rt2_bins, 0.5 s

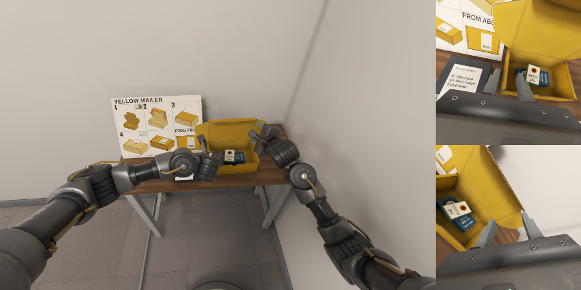R 677 -156 230, 90 20 -39, 44 -31 84, 55. L 631 40 142, 78 4 -63, 5 -100 0, 35. Base. Head 0 47. Camera 130 0 737, 68 0 -73, 0 -100 0

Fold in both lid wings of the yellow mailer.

0 126 108 120 183 171 108 76 135 141 162 131 156 92 107 128 128 128 128 128
